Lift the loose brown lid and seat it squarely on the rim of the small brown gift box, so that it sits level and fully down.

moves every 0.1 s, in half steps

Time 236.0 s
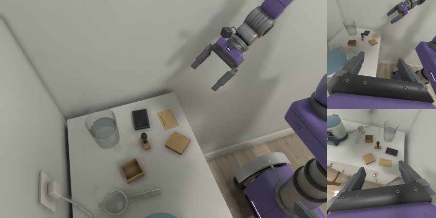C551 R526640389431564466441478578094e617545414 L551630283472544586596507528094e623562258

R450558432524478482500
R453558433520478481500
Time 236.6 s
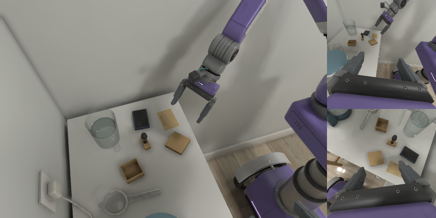C551 R511660369456583466421482559094e588563424 L551630284472544585596507528094e623562258

R464582441498488472500
R470584449496490472500
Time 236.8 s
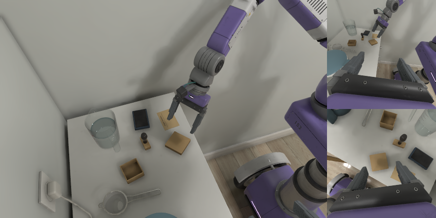C551 R508669363467587463417492556080e578575425 L550630283472544586596506528094e623562258

R478574464496494480500
R486558477495498488500
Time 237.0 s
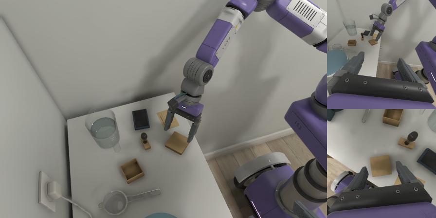C551 R505677359474588461416499554080e570585425 L550630284472544585596506528094e623562258

R493532488
hold
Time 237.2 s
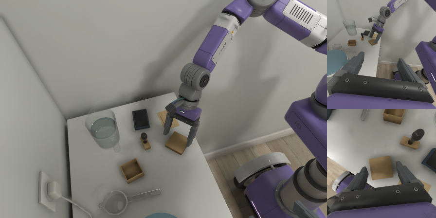C551 R505679358475588460416500554080e568589425 L550630283472544586596506528094e623562258

R500498500500502500500
hold
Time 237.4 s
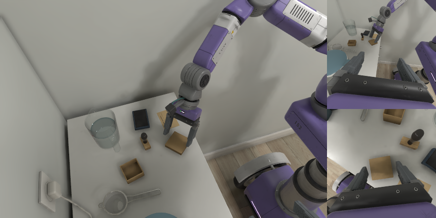C551 R505679358475588461416501555080e568589424 L551630283472543586596507528094e623562258

hold
R501500496
